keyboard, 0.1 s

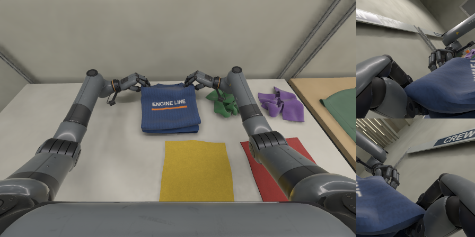R 50 489 558, -74 64 22, -61 -77 17, 4, tips 16 32 124, 24 53 126, 6 52 126, -13 47 121. L -161 488 542, 71 65 25, -61 76 -23, 0, tips 15 -38 124, 24 -51 125, 6 -50 125, -13 -47 121. Base. Head 0 55. Camera 1400, 0 82 57, 100 0 0

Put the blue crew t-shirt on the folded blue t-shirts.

R> f1 x4 L> f1
